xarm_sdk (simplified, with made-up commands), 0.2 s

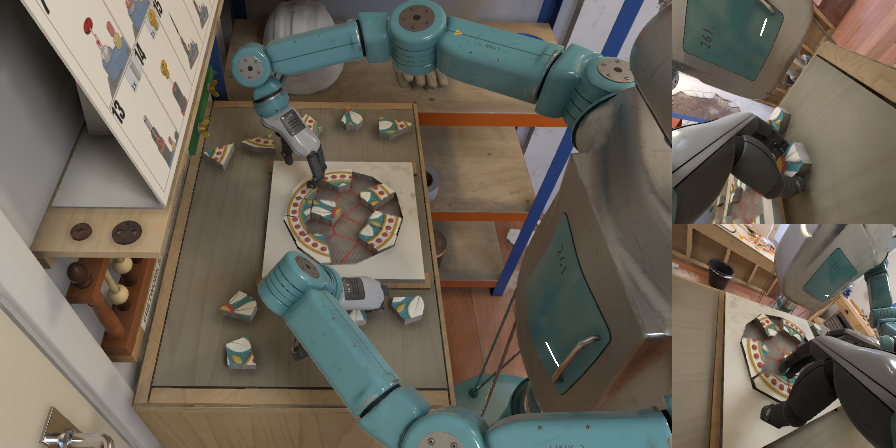R 515 -353 70, 3 -5 -100, -70 71 -6, 54, tips 15 12 124, 21 81 126, 4 81 125. L 427 -72 29, 7 -33 -94, 98 19 0, 39, tips 15 -18 125, 21 -71 126, 4 -72 125. Base. Camera 480 389 842, -3 -62 -79, -100 3 1
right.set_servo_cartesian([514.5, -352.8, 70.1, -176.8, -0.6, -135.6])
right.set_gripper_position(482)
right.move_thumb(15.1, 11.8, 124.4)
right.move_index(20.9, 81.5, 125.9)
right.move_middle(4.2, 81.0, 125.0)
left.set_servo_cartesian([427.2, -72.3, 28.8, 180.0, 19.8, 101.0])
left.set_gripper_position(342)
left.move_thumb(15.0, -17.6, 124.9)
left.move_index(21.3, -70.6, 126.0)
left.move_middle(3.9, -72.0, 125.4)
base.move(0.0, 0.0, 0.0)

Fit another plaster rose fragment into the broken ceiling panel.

right.set_servo_cartesian([524.4, -366.7, 69.5, -176.9, -0.4, -160.0])
right.move_thumb(15.1, 12.2, 124.4)
right.move_index(20.8, 81.6, 125.9)
right.move_middle(4.3, 81.1, 124.9)
left.set_servo_cartesian([427.1, -72.2, 28.7, 180.0, 19.8, 101.0])
left.set_gripper_position(202)
left.move_thumb(16.0, -28.3, 122.9)
left.move_index(21.3, -66.2, 124.4)
left.move_middle(3.9, -69.5, 124.4)
